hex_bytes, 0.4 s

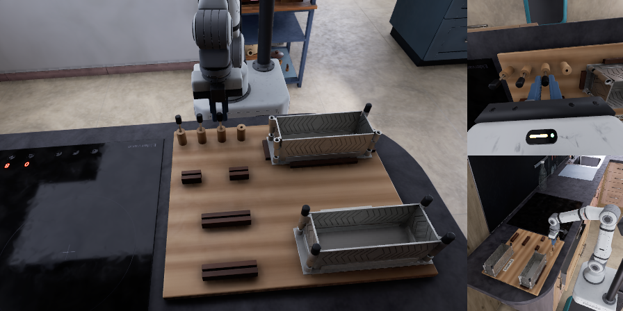R -47 518 581, 0 100 0, 100 0 8, 15. Base. Camera 626, -2 76 65, 100 2 0

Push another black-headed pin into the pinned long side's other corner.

7FF8017A9800800800FF4800800800
